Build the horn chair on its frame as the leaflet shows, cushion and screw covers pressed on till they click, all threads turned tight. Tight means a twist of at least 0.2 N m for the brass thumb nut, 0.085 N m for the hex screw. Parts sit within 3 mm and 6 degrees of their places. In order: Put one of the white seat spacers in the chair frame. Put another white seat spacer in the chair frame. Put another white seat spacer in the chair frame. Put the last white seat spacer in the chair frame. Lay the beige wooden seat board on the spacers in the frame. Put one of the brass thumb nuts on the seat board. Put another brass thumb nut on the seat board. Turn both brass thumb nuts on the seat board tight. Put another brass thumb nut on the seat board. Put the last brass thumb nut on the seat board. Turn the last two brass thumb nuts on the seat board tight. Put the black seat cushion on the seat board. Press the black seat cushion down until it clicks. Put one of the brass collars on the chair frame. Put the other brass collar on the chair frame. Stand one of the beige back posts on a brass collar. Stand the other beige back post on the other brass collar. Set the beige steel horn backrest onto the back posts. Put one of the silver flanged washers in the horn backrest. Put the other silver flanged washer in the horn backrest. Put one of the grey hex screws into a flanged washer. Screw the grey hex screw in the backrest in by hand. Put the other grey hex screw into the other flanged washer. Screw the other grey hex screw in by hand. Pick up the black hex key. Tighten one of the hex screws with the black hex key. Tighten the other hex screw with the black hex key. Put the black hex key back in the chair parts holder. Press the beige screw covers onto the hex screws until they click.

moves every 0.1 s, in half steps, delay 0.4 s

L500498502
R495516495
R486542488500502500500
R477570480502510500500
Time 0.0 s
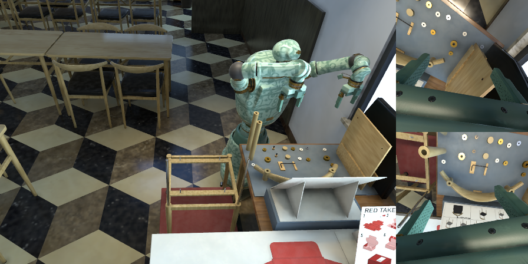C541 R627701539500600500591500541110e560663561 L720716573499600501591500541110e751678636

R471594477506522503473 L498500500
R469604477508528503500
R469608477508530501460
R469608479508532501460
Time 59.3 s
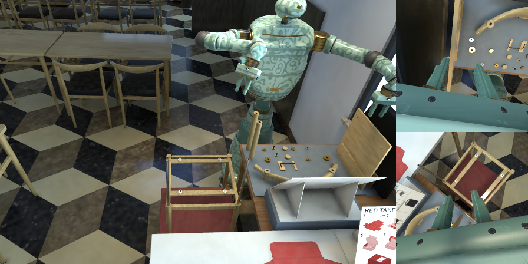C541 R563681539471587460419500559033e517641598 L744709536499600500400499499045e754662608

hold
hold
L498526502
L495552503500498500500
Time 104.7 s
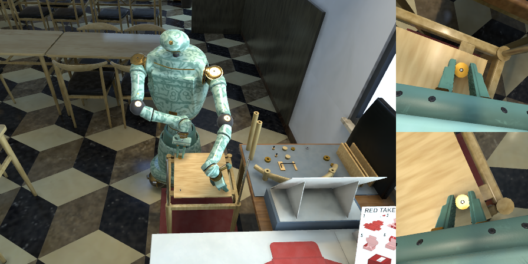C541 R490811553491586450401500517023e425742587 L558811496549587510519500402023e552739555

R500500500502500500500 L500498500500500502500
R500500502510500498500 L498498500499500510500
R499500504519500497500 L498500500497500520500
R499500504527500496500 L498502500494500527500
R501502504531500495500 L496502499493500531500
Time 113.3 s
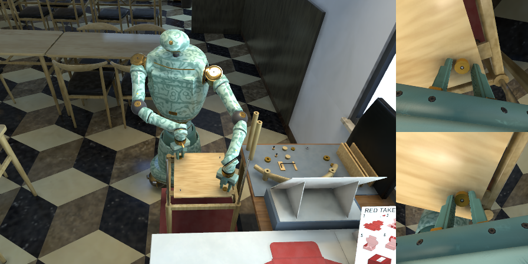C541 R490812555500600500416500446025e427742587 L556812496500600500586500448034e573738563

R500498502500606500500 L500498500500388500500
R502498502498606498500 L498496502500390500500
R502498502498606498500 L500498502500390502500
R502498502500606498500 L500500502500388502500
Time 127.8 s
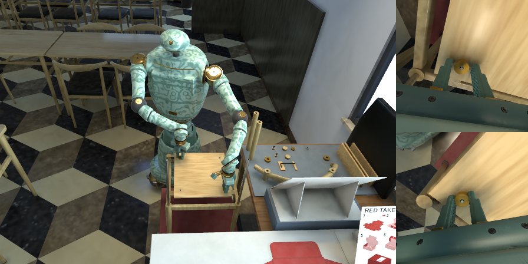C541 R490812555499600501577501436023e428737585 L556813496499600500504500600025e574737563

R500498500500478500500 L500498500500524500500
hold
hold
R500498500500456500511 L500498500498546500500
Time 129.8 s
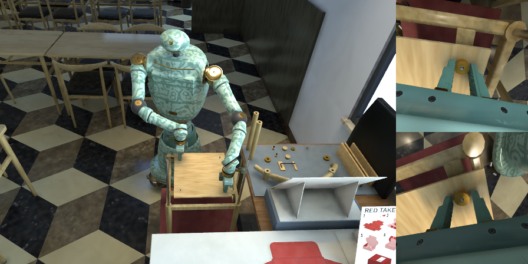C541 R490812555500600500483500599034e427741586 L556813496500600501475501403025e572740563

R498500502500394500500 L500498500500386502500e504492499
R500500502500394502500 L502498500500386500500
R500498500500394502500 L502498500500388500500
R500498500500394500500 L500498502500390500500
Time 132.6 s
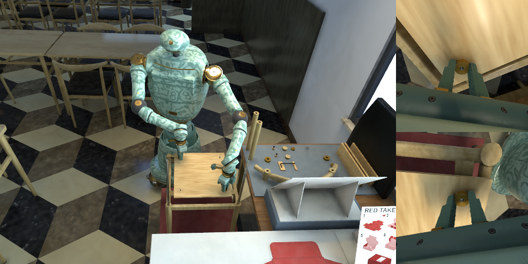C541 R490812555500600500484500599023e427741586 L556813496499600501577500564023e573738563

R502498500498598498500e501490496 L498498500498604500500
R500498500500560498500 L498498500498564500500
hold
hold
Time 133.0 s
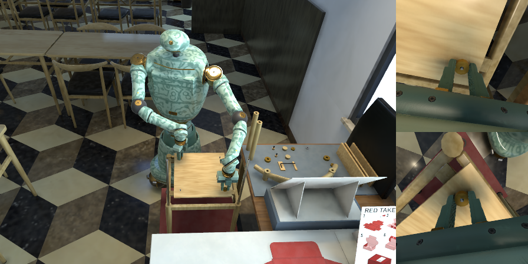C541 R490812555499600500559500581023e427740586 L556813496499600501599501485023e573739563

R502498500500500500500 L498498500500500500500
hold
hold
R502498500500544500500 L498498500500546500500
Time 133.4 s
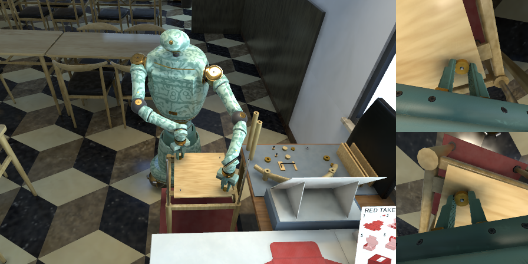C541 R490812555499600500584500555023e427739586 L556813496499600500586501448023e573739564

R502498500498588498500 L498498500498592500500
R502498500498604498500 L498498500498610500500
R502498500498604498500 L498498500498610500500e502496498
R502498500500604498500 L498498500498612500500
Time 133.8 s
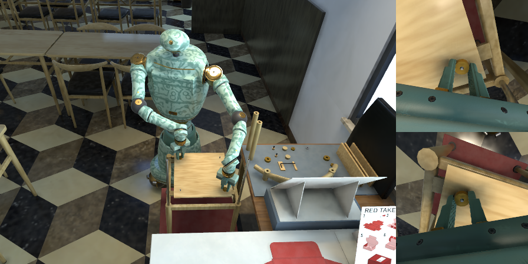C541 R490812555499600500586500551023e428739586 L556813496499600500583501445023e573739564

R502498500500590498500 L498498500498612500500
R502498500498516498500 L498498502498612500500
R502498500498434500511e498498498 L498498502498596500500
R500498500500396500500 L498498502498518500500
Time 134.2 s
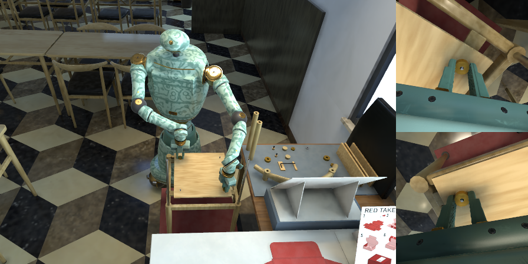C541 R490813555499600500597501477023e428738585 L556813496499600501517501401023e573739563

R500500502500388500500 L498498502500434500511
R498500502500390500500 L498498502500396500500
R500500502500390500500 L500498502500388500500
R500498500500390500500 L502500500500388502500e502494498
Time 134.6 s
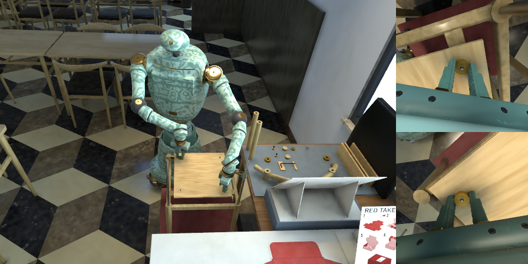C541 R490812555499600500599501484034e428738585 L556813496500600500449500414023e573740564

R500498500500390502500 L500500500500388502500
R500500502500388502500 L500498502500388500500
R500500502500388500500 L500498502502390500500
R500500500500390500500 L500498500502390500500
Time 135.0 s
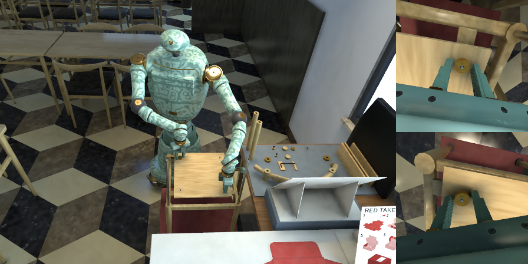C541 R490812555500600500578500562034e427740586 L556813496500600500521500402034e573739563

R500498500500390502500 L498498500500388500500
R500498502500390502500 L500498502500390500500
R500498502500388500500 L502498502500388502500
R500500502500390500500 L500500502500388502500e504492499
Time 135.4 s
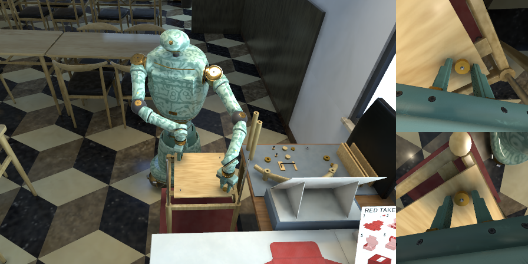C541 R490812555500600500506500600034e427741586 L556813496500600501587500451034e573739563

R500500500500390500500 L500500500500390500500
R500500500500390500500 L500498500500390500500
R500500500500388500500 L500498502500388500500
R500498500498388502500e498498498 L500498502500388500500
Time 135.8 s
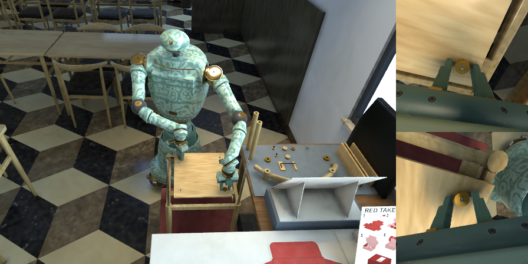C541 R490812555500600500430499572034e427742587 L556813496500600500595500532034e573738563

R500498502498398500466 L500498500500390502500
R500498502500436500500 L500498500500390502500
L500498502500404500500
L500500502500480500500
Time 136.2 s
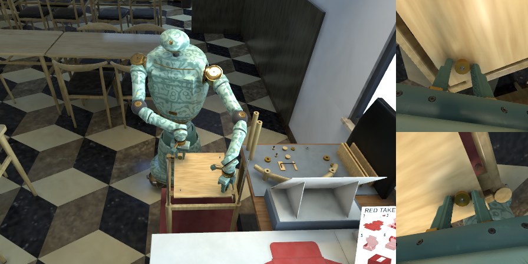C541 R490813555500600501400500496034e428742587 L556813496500600500540500592034e573738563

L500500500500562500466
R500500500500500500500 L500498500500600500500
L500498502500608500500e500496498
L500498500498608500500
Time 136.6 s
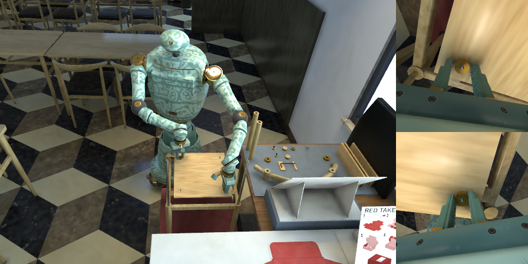C541 R490812555500600500409500459023e427742587 L556813496500600500471500596034e574738563

L500498500498594500500
L500498500500518500500
L500498500500436500510
L500498500500398500500
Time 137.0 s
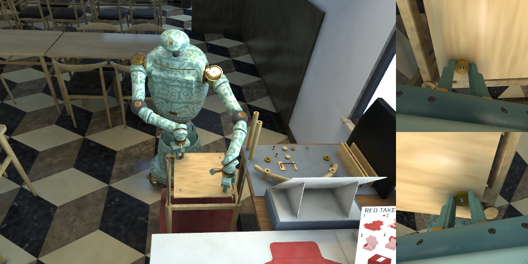C541 R490812555500600500409500459023e427742587 L556813496500600501542500591025e573738563

L500498502500392500500
L500500502500392500500
L500500500500400500500
L500500500500438502500
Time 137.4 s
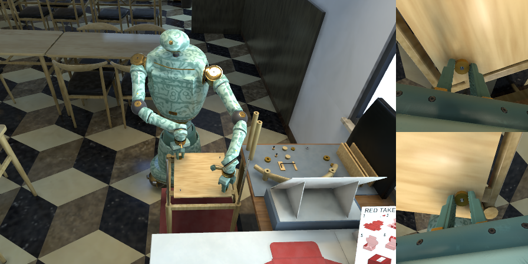C541 R490812555500600500409500459023e427742587 L556813496500600500538500592035e573738563

L500498500500478502500
L500498502500496500500
L500498502500500500465
L500500500
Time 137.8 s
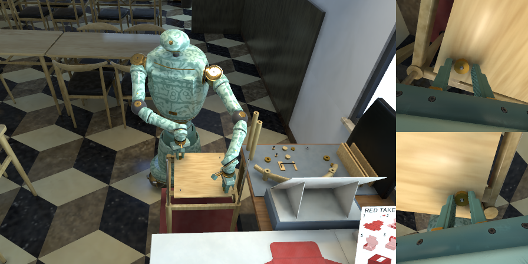C541 R490812555500600500409500459023e427742587 L556813496500600500465500594035e573738563

L500500500
hold
hold
hold
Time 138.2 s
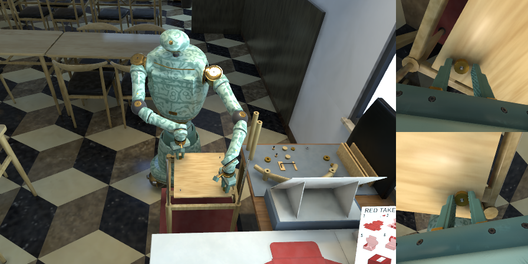C541 R490812555500600500409500459023e427742587 L556813496499600500461500592025e573738563

R500500500500544500500 L498500500500544500500
R500500500500590500500 L498500500500588500500
R500500500500606500500 L500500500500604500500e500496498
R500500500500606500500 L500500500498604500500
R500498500500606498500 L500500500498606500500
R500498500498606498500e499490496 L498500500498606500500
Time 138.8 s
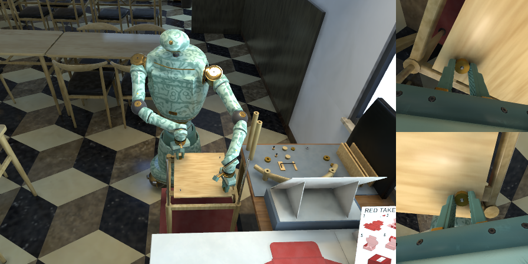C541 R490812555500600500402500480023e427742587 L556813496499600500482500598024e573738563

R500498500498606500500 L498500500500604500500
R500498500500606500500 L500500500500604500500
R502498500500606498500 L500500500498606500500
R502498500498608498500 L500500500498606500500
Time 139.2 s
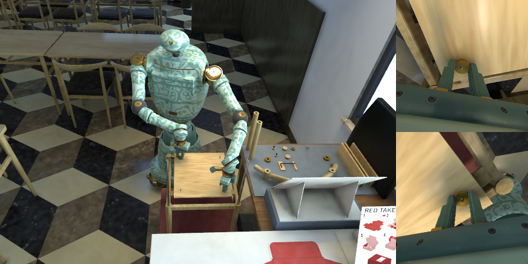C541 R490812555500600500418499557023e427741587 L556813496500600500558500582024e573738563

R500498500498608498500 L498500500500604500500
R500498500498606498500 L498500500500606498500
R500498500500606498500e499490494 L498500500498606500500
R502498500500608498500 L500498500498606500500
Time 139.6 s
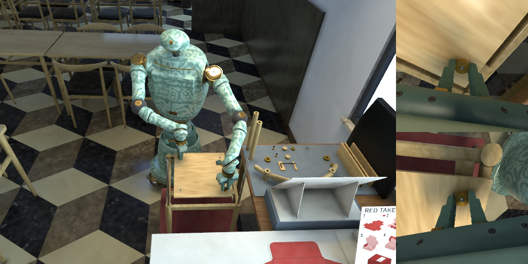C541 R490812555499600500483500599023e428741587 L556813496499600500599501517024e573739563

R502498500500608500500 L500498500498604500500
R500500502500482500500 L500498500500482500500
R498500502
hold
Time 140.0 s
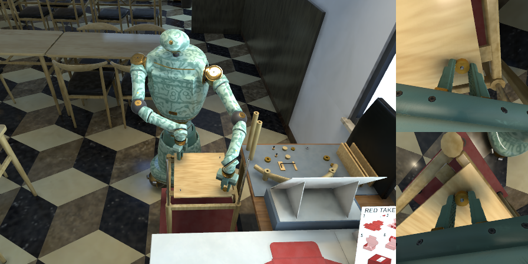C541 R490812555500600500559500581023e427739586 L556813496499600500581501442024e573739563

hold
hold
L500500502500534500500
L500500502500570500500
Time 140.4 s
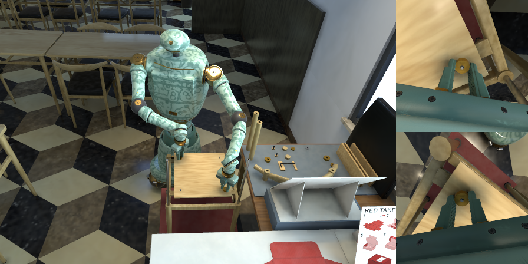C541 R490812555500600500560500580024e427740586 L556813496499600500580501440023e573740563

L500500502500584500500
L500500502498582500500
L500498500500472500500
hold
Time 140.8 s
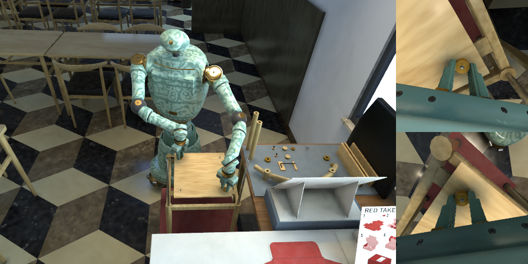C541 R490812555500600500560500580023e427740586 L556813496499600500563501422023e572740563

hold
hold
hold
R500500500500524500500 L498498500500524500500
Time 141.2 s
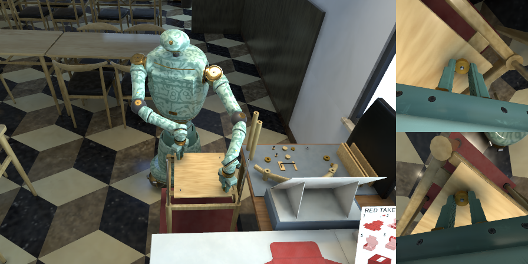C541 R490812555500600500560500580023e427740586 L556813496499600501560501420023e572740564

R500500500500546500500 L498498500500546500500
R500500500500558500500 L500498500500556500500
R500498500500560500500 L502498502498560500500
R500498500500558500500 L502498500498560500500
R500498500500552500500 L500498500500554500500
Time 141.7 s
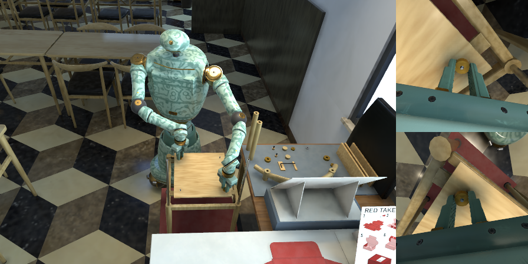C541 R490812555500600500568500573024e427740586 L556813496499600501552501414023e572740563

R500498502500532500500 L500498500500532500500
R500500502500512500500 L500498500498512500500
hold
hold
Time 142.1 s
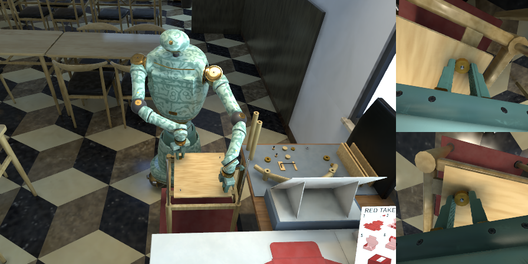C541 R490812555500600501592500539025e428739586 L556813496499600501512501401025e572740564

R500500500500500500512 L500500500500500500512
hold
hold
R500498502 L500498500
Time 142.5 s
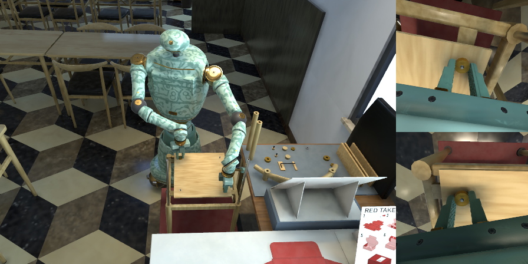C541 R490812555500600501596500529024e428739586 L556813496499600501502501400024e572741564

R500492502 L500494502
R496466501 L500472502
R488438502500496500500 L498446500500502498500
R458422508500484500500 L491428493500516490500
